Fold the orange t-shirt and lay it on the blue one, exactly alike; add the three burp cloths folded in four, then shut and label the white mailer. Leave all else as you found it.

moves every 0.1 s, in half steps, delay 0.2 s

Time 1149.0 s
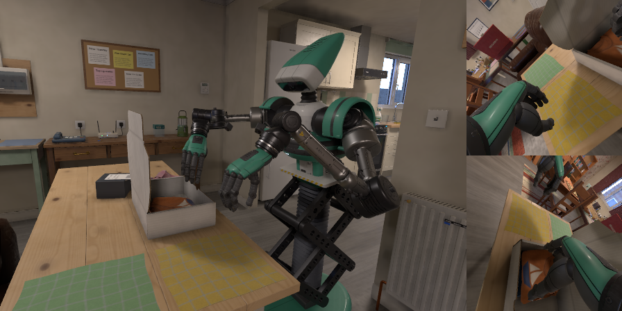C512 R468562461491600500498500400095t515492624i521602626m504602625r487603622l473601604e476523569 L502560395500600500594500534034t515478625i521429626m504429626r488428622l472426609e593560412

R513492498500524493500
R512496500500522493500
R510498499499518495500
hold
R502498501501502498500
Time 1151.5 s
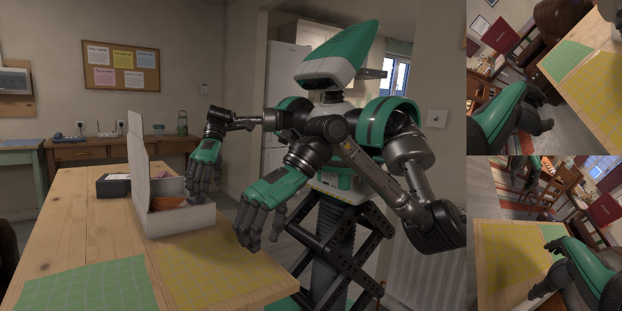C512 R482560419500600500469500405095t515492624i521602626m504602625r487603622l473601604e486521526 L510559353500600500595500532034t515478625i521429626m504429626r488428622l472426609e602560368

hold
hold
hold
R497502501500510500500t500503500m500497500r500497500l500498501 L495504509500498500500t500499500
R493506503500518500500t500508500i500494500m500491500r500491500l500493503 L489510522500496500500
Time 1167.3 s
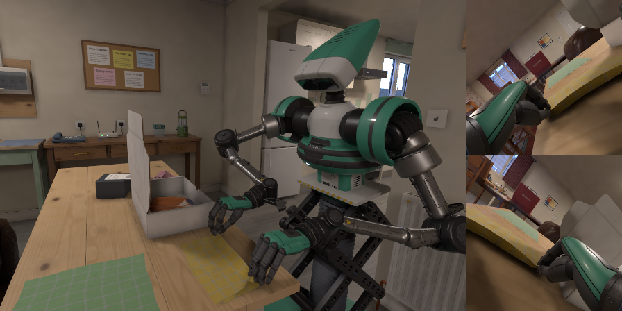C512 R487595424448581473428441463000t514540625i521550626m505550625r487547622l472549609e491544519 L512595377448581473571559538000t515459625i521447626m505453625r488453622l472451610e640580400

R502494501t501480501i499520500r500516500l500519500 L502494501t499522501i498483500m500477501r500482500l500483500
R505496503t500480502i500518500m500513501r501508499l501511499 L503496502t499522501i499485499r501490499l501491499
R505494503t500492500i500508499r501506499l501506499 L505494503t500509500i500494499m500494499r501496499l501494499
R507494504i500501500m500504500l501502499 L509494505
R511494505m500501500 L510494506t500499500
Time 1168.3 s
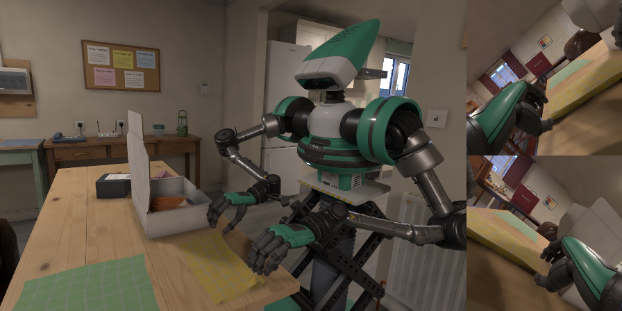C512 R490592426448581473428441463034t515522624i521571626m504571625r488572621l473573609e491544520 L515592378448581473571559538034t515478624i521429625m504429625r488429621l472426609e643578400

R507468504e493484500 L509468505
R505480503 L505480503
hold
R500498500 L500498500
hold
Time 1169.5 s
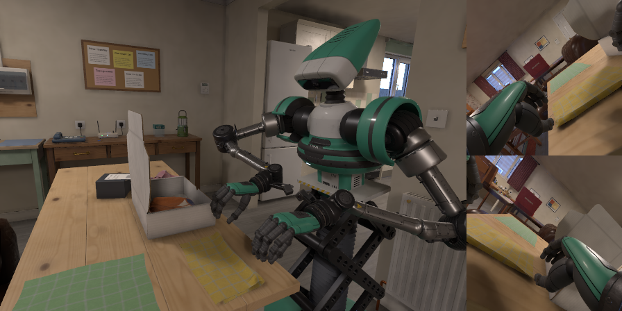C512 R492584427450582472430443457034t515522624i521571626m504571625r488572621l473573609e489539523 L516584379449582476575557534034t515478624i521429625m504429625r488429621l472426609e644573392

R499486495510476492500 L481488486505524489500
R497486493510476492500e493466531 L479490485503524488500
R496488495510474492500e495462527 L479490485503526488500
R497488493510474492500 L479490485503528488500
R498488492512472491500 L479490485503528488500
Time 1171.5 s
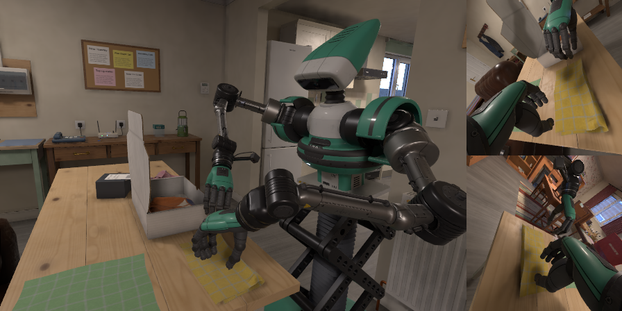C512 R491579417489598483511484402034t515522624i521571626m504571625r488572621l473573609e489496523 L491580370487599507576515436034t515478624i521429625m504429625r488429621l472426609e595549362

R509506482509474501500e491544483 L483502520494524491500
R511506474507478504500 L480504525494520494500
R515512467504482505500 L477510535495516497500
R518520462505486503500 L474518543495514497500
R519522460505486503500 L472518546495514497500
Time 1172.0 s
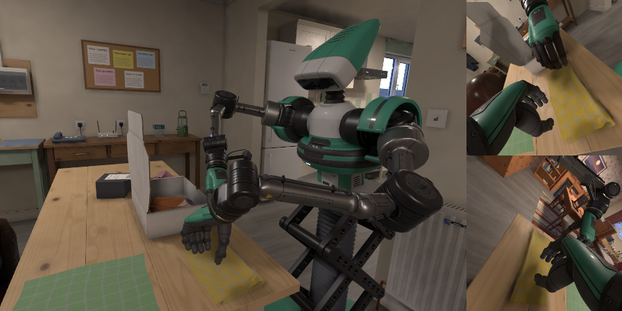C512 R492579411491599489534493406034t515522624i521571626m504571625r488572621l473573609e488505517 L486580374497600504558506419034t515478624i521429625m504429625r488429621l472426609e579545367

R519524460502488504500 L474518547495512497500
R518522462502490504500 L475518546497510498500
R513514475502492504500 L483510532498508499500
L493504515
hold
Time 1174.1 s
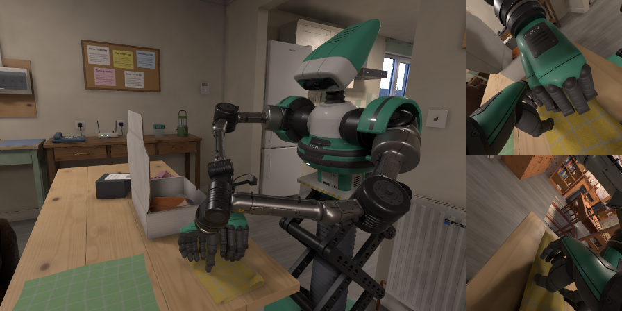C512 R499596400489599492546498411034t515522624i521571626m504571625r488572621l473573609e490516502 L481596389500600500547500412034t515478624i521429625m504429625r488429621l472426609e572551374

R501506498 L500506500
R500506500 L502506501
R500506500t500500501 L502508501t501497500i500501500r500504500l500505500
Lt501492499i500503500m500501500r500505500
R500508500 Lt502487497i500505499m500503499
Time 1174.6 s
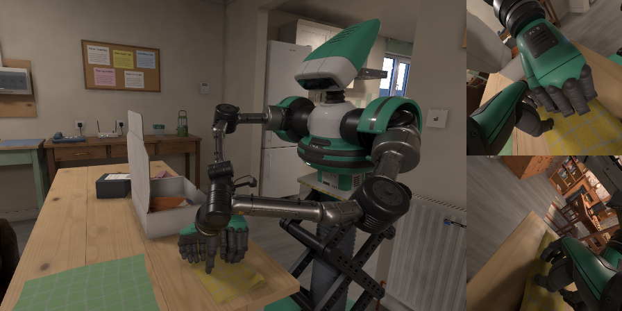C512 R499597400489599491546498411034t515522624i521570625m504571625r488572621l473573609e490517502 L481597390499600500547500412034t514478624i521429625m504429625r488429621l472426609e572551375

Rt500501500i501501500 Lm500503500
Lt500495499r500502500l501502500
Lt499502501i500501500
Ri500501500 Lt499504502i500500501r500502500
Lt499505502l500501500
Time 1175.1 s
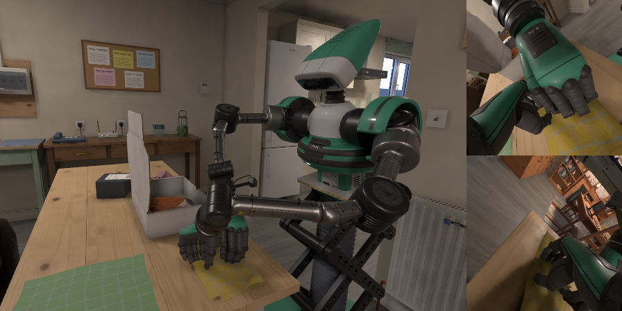C512 R499597400488599492546498411033t515523625i521570625m504571625r488572621l473573609e490517501 L481597390499600500547500412019t516466622i521433624m504432624r488434621l472432609e572551375

Ri500502500 Lr500502500l500502500
hold
Rt500502500i500500501m500498500r500499500l500498500 Lt501500500i500501500m500501500r500502500l500502500
R500506500t500505500i500496500m500495500r500496500l500495500 Lt501489497i500506499m500504499
Rm500495500 Lt502477492i500513497m500507498
Rt500505500i500494500m500495500r500496500l500495500 Lt504468485i500518494m500510497
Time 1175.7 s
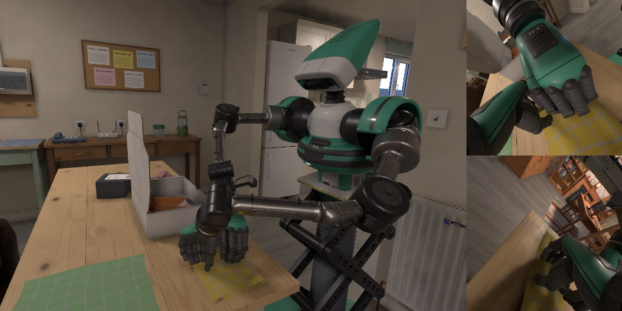C512 R499597400488599492546498411033t515523625i521571625m504570625r488571621l473572609e490517501 L481597390499600500547500412022t515470624i521433625m504432625r488437621l473435609e572551375

R499508502t500505500m500495500r500496500l500495500 Lt503475488i500515495m501509498r500502500l500502500
Rt501505500i500495500m500495500r500496500l500495500 L501506498i499513495r500503500l500503500
R499508502t501505500i500494500m500495500r500496500l500495500 Lm500506498l500503500
Rt501506500i500494500m500494500r500496500l500495500 Lt502482491i499515495m500507498r500503500l500503500
Rt500506500i500494500m500494500r500496500l500495500 Lt502481491l500503500
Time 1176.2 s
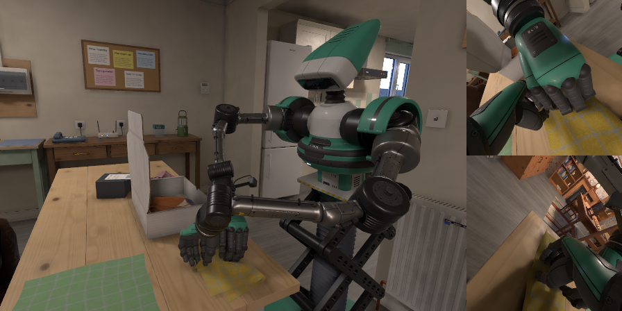C512 R499597399488599491546497411020t514529625i521566626m504562626r488565621l473564609e490518501 L481598390499600500547500412000t517453618i521441623m505440623r488440621l473437609e572551375

Rt500506500i500493500m500494500r500496500l500495500 Lt503481490i500516494m500507498r500502500
Rt500506499i500492499m500494499r500496500l500495500 Lt502480490i499517494m500508498r500503500l500502500
Rt500506499i500496499m500494499r500496500l500495500 Lt502479489i499518493m500508497l500502500
Rt500506500i500499499m500494500r500496500l500495500 Lm501508497
Rr500496500l500495500 Lt502478488i499519493m501508497r500502500l500502500
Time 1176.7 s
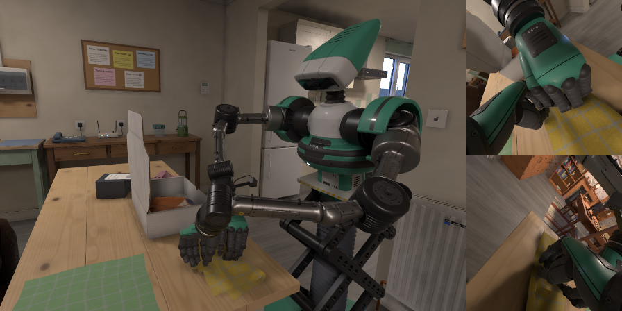C512 R499597399489599491546497411004t515537625i521558626m504554625r488559621l472557609e490518502 L481597390499600500547500412000t517453619i521441624m504442624r488443621l472441609e572551375

Rt500505500m500495500r500496500l500495500 Lt502478488
Rt500507499r500495500l500496500 Lm500509497l500502500
Rm500498499r500495500l500498500 L501508498t502476487i497519492m500509496r500502500
Rt502515495i500493498m501494497r500494500 Ll500502500
Rt504529487i499485495m501490495 Li496520492m501509496
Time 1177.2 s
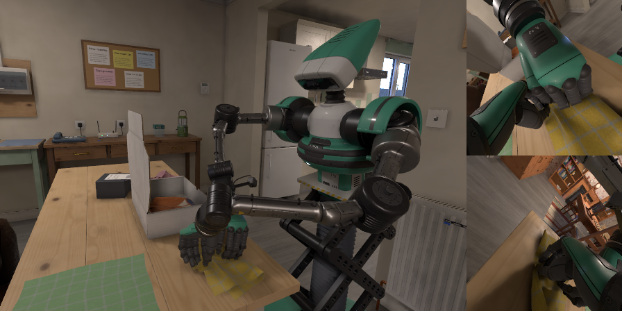C512 R499597400488599491546497411000t514540626i521559626m503551627r488553622l472550609e490518502 L481597390499600500547501412000t518454620i523442625m504443625r488446621l472444609e572551375

Rt506540477i499479491m502486492
L501508498t502475486
L499508497i500522491m500510495r500501500l500501500
Rr500499500
Rt504538479i492484493m504486493 L498506496
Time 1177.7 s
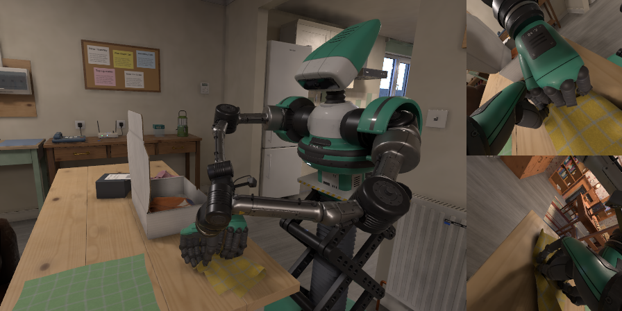C512 R499597400488599491546498411000t516543625i526555625m501551627r488548622l472549609e490518502 L482597390499600500546501411000t515453620i518441625m504443625r488447621l472445609e572551375

hold
R503510502
Ri498482492
Rm502485492
hold
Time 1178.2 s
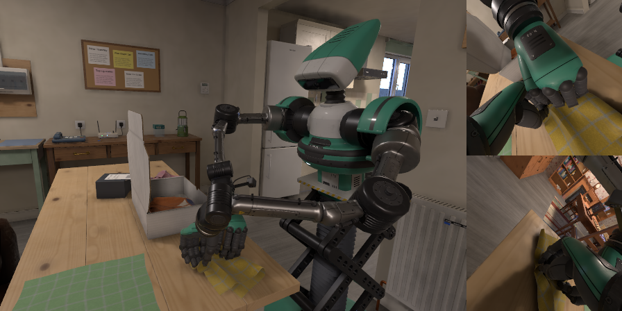C512 R498597399488599491546497411000t514544624i521555625m503552627r487548622l472549609e490518502 L482597390499600500546500411000t514453620i517441625m503444625r488448621l472446609e572551375

Ri492486493
L498508496
Ri492485493
R505512503i495483492m501484492 L498506496
hold
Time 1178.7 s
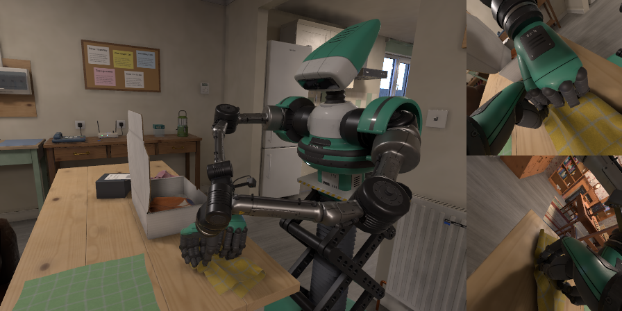C512 R498597399488599491546497411000t515545624i524554625m504553627r487548622l472549609e490518501 L482597390499600500546500411000t514453620i517441625m503444625r488448621l472446609e572551375

hold
hold
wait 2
R502502504 L499498497
R503492502 L499488497
R502482501 L499478497
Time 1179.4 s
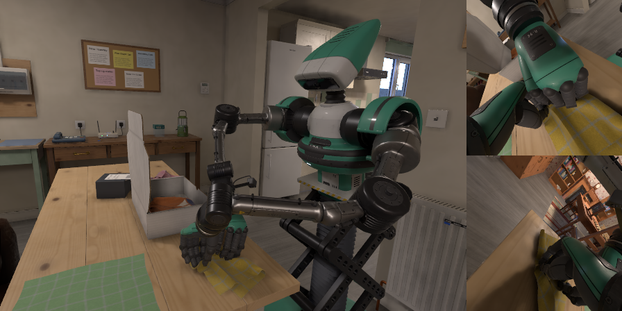C512 R499597399488599491546497411000t512545624i520555625m501552627r488547622l472549609e490518501 L482597390499600500546500411000t514453620i517441625m503444625r488448621l472446609e572551375

R502474501 L501470498
R503468502 L503468499
R502468501 L500466500
R500470500 L498466499
R500470500 L498470499
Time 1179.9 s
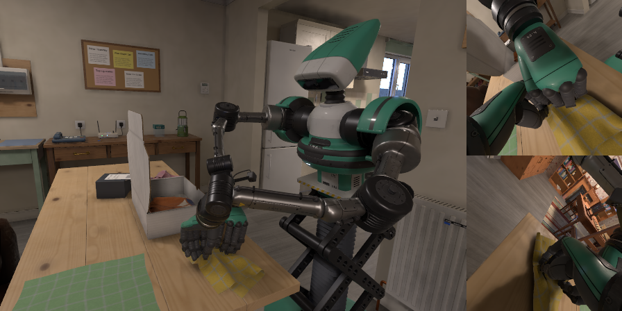C512 R499592399488599491546498411000t512545624i520555625m501552627r488547622l472549609e490515503 L482592390500600500547500411000t514453620i516441625m503444625r488448621l472446609e573550373

R502474501e501482503 L500474500
R503480502e501484503 L500476500
R502488501e500492500 L500484500
hold
hold
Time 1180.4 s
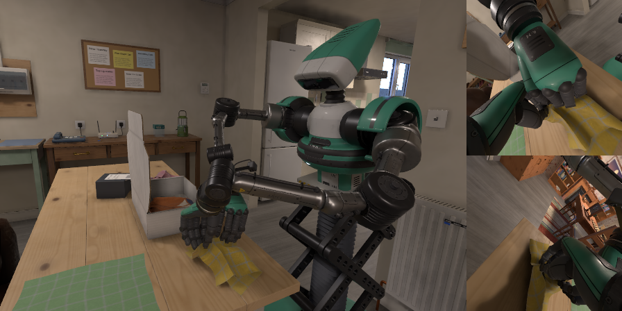C512 R499584399488599491546498411000t512545624i520555625m501552627r488547622l472549609e490511504 L482584390500600500547500411000t514453620i516441625m503444625r488448621l472446609e572547372

hold
hold
R502490501 L500490500
R502480501 L500480500
R501472498 L502472501
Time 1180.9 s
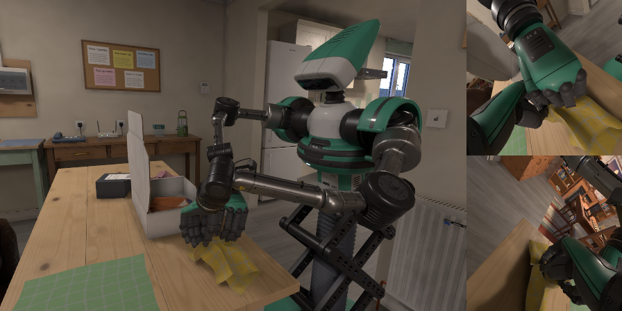C512 R498584399488599492546498411000t512545624i520555625m501552627r488547622l472549609e490511504 L482584390500600500547500412000t514453620i516441625m503444625r488448621l472446609e572547372

R501470498 L502470501
R502466501 L502468501
R502464501 L502466501
R500464500e502480504 L502464501
R500464500e503478502 L502464501
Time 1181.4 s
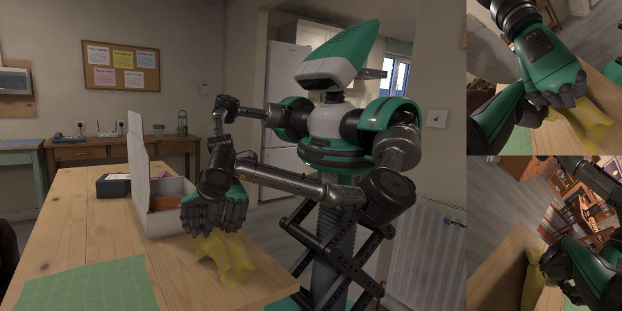C512 R499577399488599492546498411000t512545624i520555625m501552627r488547622l472549609e490508505 L482577390499600500547500412000t514453620i516441625m503444625r488448621l472446609e572545371

R500466500 L502466501
R500468500 L502468501
R500474500 L502474501
R501478498 L502478501
R500486500 L502486501
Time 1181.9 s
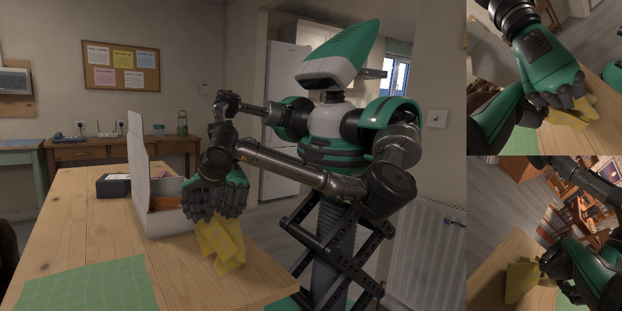C512 R499568399488599492546498411000t512546624i520555625m501552627r488547622l472549609e490503506 L483568390499600500547500412000t514453620i516441625m503444625r488448621l472446609e571542371

R500494500
hold
hold
hold
hold
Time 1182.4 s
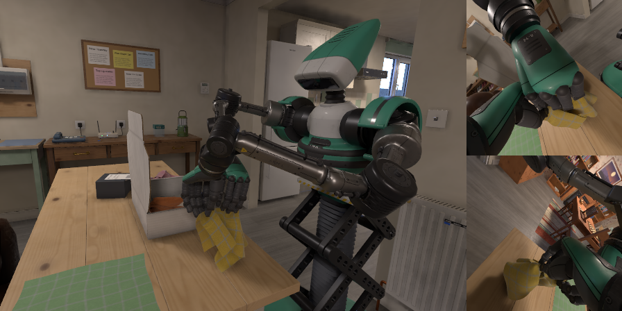C512 R498565399488599492546498411000t512546624i520555625m501552627r488547622l472549609e490502506 L483564390499600500547500412000t514453620i516441625m503444625r488448621l472446609e570541370

hold
hold
hold
hold
hold
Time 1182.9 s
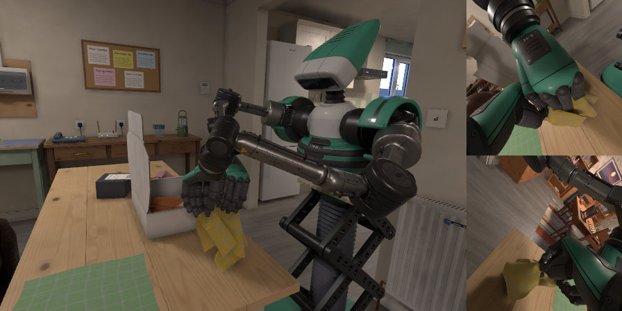C512 R498565399488599492546498411000t512546624i520555625m501552627r488547622l472549609e490502506 L483565390500600500547500412000t514453620i516441625m503444625r488448621l472446609e570541370

hold
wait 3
R502486501 L500486500
R502472501 L500472500
R502462501 L500462500
R502458501 L500458500
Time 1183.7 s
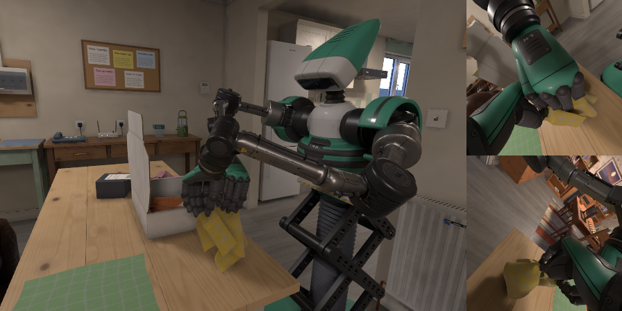C512 R499564399488599492546498411000t512546624i520555625m501552627r488547622l472549609e490502506 L483564390500600500547500411000t514453620i516441625m503444625r488448621l472446609e570540370

R502454501e504480505 L499454502
R502454501e506476501 L500454500e492474498
R502454501e506480501 L500456500e493472496
R502456501e506482501 L500456500e491476499
R503464502e503488502 L502462501
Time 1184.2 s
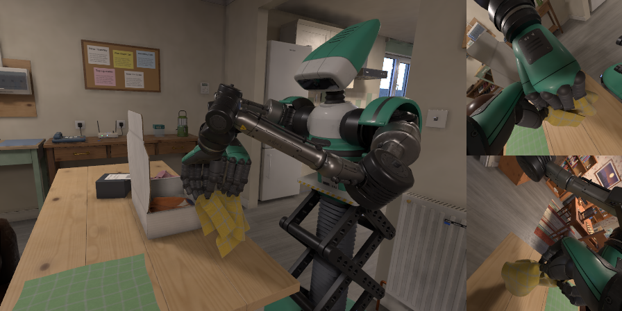C512 R499552399488599492546498411000t512546624i520555625m501552627r488547622l472549609e491497507 L483553391500600500546500411000t514453620i516441625m503444625r488448621l472446609e568535370

R502468501e504486500 L500468500
R500482500 L500482500
hold
hold
hold
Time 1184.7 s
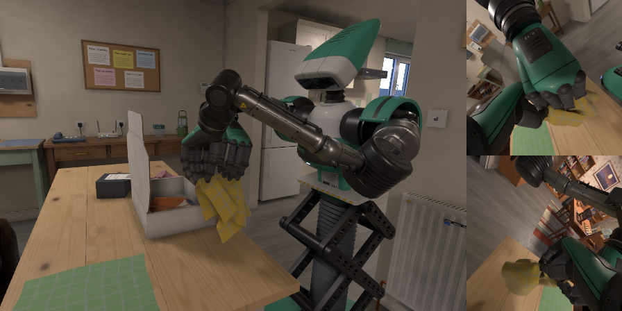C512 R499543399488599492546498411000t512546624i520555625m501552627r488547622l472549609e493493507 L483543391499600500546500411000t514453620i516441625m503444625r488448621l472446609e566530370

R502498501
Rt508534481m504486493r500501500 L500496500
R503490502t506519490i501492496m503495495r499508501l498507501 L501488498
R507482504t503492499i501509500m501511498r499519501l498517501 L501482498
R509478505t502476501i501517500m501520498r499526500l499523500 L500478500
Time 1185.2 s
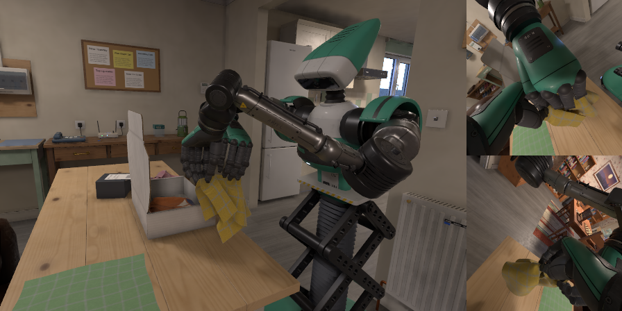C512 R499543399488599492546498411000t512546624i520555625m501552627r488547622l472549609e493493507 L483544391500600500546500411000t514453620i516441625m503444625r488448621l472446609e566530370

R509474508t502470501i500520501r501522499 L500476500
R508472510t501476501m501515500r501512499l501510499 L499476502
R509472512t500490500i500506500l502507499 L499478502
R508478514501506498500i500501500m500503500 L500482500
R506484518501514498500t500501500 L502486501
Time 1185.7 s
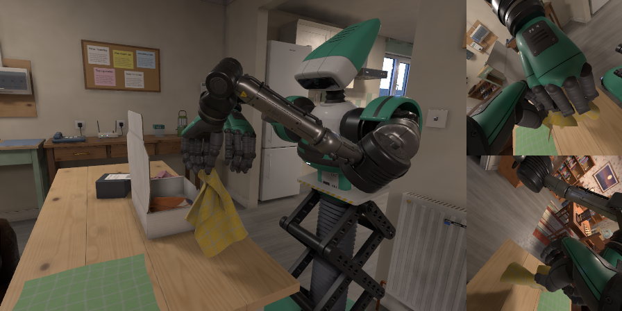C512 R501537401488599492546498411039t515520624i521574625m504572626r487575622l471573610e493491509 L483538390499600500547500412000t514453620i516441625m503444625r488448621l472446609e565527371

R504490521500522500500t500501500l500501500e509468527 L502490501
R500490523500526500500e514462532 L500492500
R499492525500528500500 L500492500
R497492528500528500500 L500492500
R496494533500528500500 L502494501
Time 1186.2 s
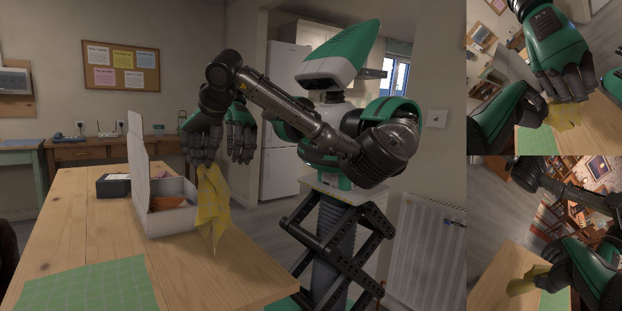C512 R502534406488599494532498405042t515518624i521575625m504575625r487575622l473578609e495484515 L483535390500600500546500411000t514453620i516441625m503444625r488448621l472446609e564525371

R494496534500526500500
R493496531500524500500 L500498500
R493496531502522501500 L500498500
R492498528502518501500
R492498525500516500500
